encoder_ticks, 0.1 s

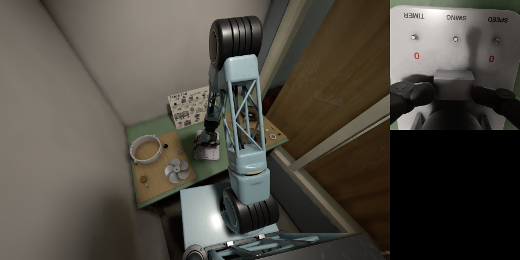R joints -5 37 -4 133 19 11 -93, 520 13 844, 0 2 -100, 26 96 2, 41, tips 0 -35 159, 30 95 176, 0 30 161, -30 100 174. Torso joints 555. Base. Camera 15 191 1700, 61 -10 -78, -16 -99 0
1995,2472,2001,3558,2270,2169,994,41,0,-35,159,30,95,176,0,30,161,-30,100,174,555,0,0,2048

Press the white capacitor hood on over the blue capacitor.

1993,2464,1997,3559,2268,2176,996,44,0,-36,161,30,95,176,0,32,161,-30,100,175,555,0,0,2048
